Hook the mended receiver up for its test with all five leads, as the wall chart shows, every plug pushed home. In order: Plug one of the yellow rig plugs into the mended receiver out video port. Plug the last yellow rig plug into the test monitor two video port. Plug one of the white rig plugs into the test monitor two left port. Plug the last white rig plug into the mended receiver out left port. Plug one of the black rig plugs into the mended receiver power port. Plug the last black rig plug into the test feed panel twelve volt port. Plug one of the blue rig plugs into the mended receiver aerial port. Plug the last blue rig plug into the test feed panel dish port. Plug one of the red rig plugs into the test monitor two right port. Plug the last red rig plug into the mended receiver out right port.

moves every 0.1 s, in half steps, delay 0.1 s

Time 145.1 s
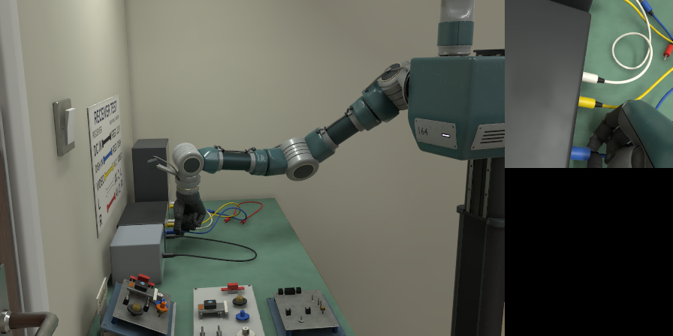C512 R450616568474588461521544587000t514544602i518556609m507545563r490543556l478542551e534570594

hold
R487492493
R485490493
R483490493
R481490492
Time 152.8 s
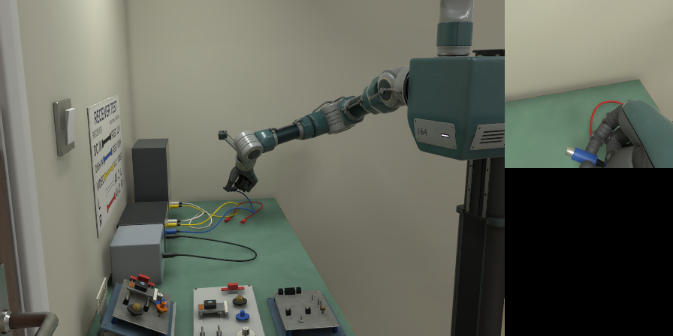C512 R483607646448585507541518589000t518535606i519555608m507545562r490543556l478542551e572545649

R559476441484468505500t501513493i503487492m500501500r500501499l500500499
R558476426486468505500
R549478412488468503500t502516491i504484490
R536482399490470501500t502519489i504482488l501500500e522508500
R527486392494472500500t503521487i505480486l501500501e490492501
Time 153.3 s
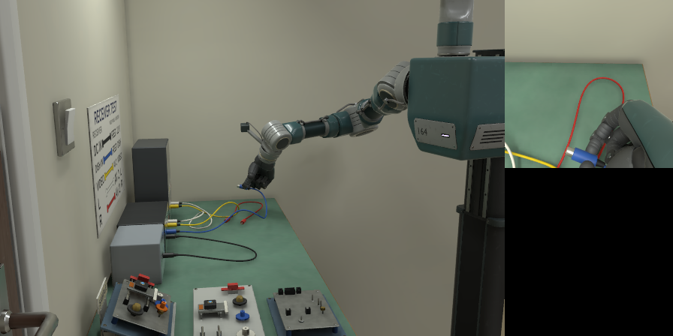C512 R497601626446582479512532594001t518535606i519555608m507546562r490543555l478542550e591550652

R517490389496476500500t502519488i504482487e462482501
R511490389498478500500t503521487i505480486e451502490
R501490388500482498500t503524485i505478484e435516481
R497494389500486498500t503522486i505480485e428536466
R488496395500488498500t502518490i504483489m500500499l500500499e436568449
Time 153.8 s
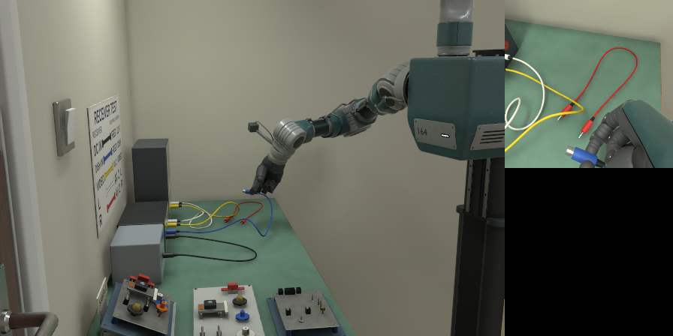C512 R500598601452582468496534594000t518535606i519555608m507546562r490544555l478542551e582549650

R484500398500490498500t501513493i503487493e443588431
R476500396500494496500e437588417
R469500393500496496500m500500501
R459502390500496496500i503487492l500500501
R454506394502496496500
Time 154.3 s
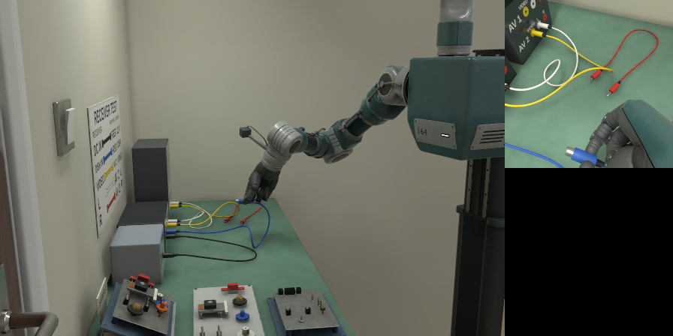C512 R493598572457583466490533594001t518535606i519555609m507546562r490543555l478542550e560572627

R448512399502498496500
R441516407502498496500e438522403
R430524418500498496500t501515492i503486491l501500500e443508411
R421532431502498496500t502517490i504484489r500500501e450500418
R418538445t502520488i504481487e458496424
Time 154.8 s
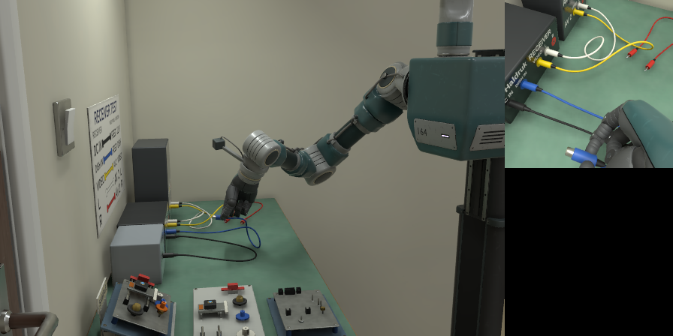C512 R478603548461586466489532594001t518535606i519555608m507546562r490544555l478542551e545577602

R419540455502500498500t503522486i505479485e463492433
R428536468t503524484i505478483
R439532479500500500500t504526481i506476480
R455526488
R466520495t504526482
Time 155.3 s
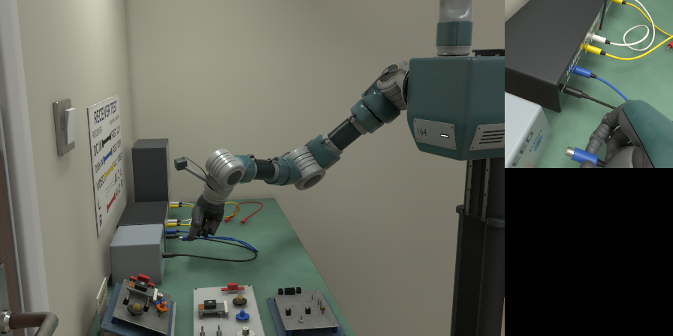C512 R459612539463587468489531595000t518535606i519555608m507546562r490543556l478542551e537575588

R482510499
Rt503523485i505478484r500500499
Rt502519488i504482487m500500499r500501498l500501499
Rt502515492i503485491m500500498
Rt502512493i503487492m500500499
